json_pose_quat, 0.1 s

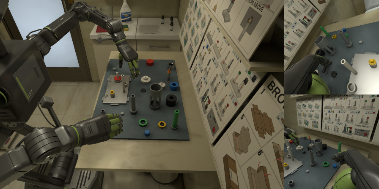R 435 -219 184, -7 64 -77, 94 30 16, 96, tips 15 -12 123, 21 106 124, 4 106 125, -13 107 122, -28 104 102. L 488 181 123, -1 0 -100, -70 71 0, 96, tips 15 12 123, 24 -106 124, 6 -107 125, -10 -40 66, -21 -39 60. Base. Camera 585 -616 674, -2 74 -67, 100 2 0
{"right": {"position": [0.435, -0.219, 0.184], "rotation": [0.224, -0.534, -0.773, -0.259], "gripper": 0.096, "thumb": [0.015, -0.012, 0.123], "index": [0.021, 0.106, 0.124], "middle": [0.004, 0.106, 0.125], "ring": [-0.013, 0.107, 0.122], "little": [-0.028, 0.104, 0.102]}, "left": {"position": [0.488, 0.181, 0.123], "rotation": [0.003, 0.378, -0.926, 0.000], "gripper": 0.096, "thumb": [0.015, 0.012, 0.123], "index": [0.024, -0.106, 0.124], "middle": [0.006, -0.107, 0.125], "ring": [-0.010, -0.040, 0.066], "little": [-0.021, -0.039, 0.060]}, "base": [0.000, 0.000, 0.000]}

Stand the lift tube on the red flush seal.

{"right": {"position": [0.437, -0.220, 0.182], "rotation": [0.225, -0.534, -0.773, -0.258]}, "left": {"position": [0.491, 0.179, 0.121], "rotation": [0.004, 0.379, -0.926, 0.000], "index": [0.023, -0.106, 0.124], "ring": [-0.010, -0.040, 0.065]}, "base": [-0.001, 0.000, 0.000]}
